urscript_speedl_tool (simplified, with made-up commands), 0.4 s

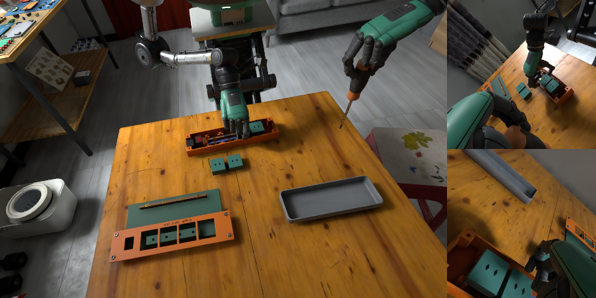R 3 524 506, 0 100 0, 18 0 -98, 32, tips 16 14 109, 16 79 109, 6 44 74, -10 41 66, -22 39 59. L 276 309 457, -3 100 -4, 100 3 1, 24, tips 14 -27 124, 23 -65 125, 6 -67 126, -10 -43 56, -21 -38 54. Base. Camera 1237, -8 77 64, 99 10 0

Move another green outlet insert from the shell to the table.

right: speedl(in_tool([-0.002, 0.000, 0.019, 0.00, 0.00, 0.00]), a=5)
right: rq_move(169)
right: set_thumb([0.000, 0.000, 0.000])
right: set_index([0.000, 0.000, 0.000])
right: set_middle([0.000, 0.000, 0.000])
right: set_ring([0.000, 0.000, 0.000])
right: set_little([0.000, 0.000, 0.000])
left: speedl(in_tool([0.000, 0.000, 0.000, 0.00, 0.00, 0.00]), a=5)
left: rq_move(230)
left: set_thumb([0.000, 0.000, 0.000])
left: set_index([0.000, 0.000, 0.000])
left: set_middle([0.000, 0.000, 0.000])
left: set_ring([0.000, 0.000, 0.000])
left: set_little([0.000, 0.000, 0.000])
set_base([0.000, 0.000, 0.000])
